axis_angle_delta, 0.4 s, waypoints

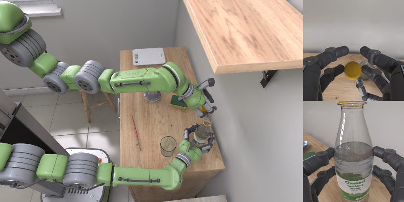R 791 36 120, 58 81 -12, 81 -58 0, 57, tips 18 -36 146, 18 37 147, -18 38 147, -18 -36 147. L 789 77 266, 67 13 -73, 16 -99 -3, 17, tips 18 17 146, 18 -15 145, -18 -23 147, -18 22 147. Camera 591 -349 852, -3 60 -80, 100 5 0

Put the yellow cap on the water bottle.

right position: 0.0 0.0 0.0; gripper: 4.1; thumb: 0.0 0.6 -0.1; index: 0.0 -0.9 -0.1; middle: 0.0 -0.9 -0.1; ring: 0.0 1.0 -0.2
left position: 1.0 -3.1 -0.4; rotation: 0.07 -0.39 0.92 19.7; gripper: 2.2; thumb: 0.0 0.2 0.1; index: 0.0 -0.4 0.1; middle: 0.0 0.8 -0.1; ring: 0.0 -0.4 -0.2
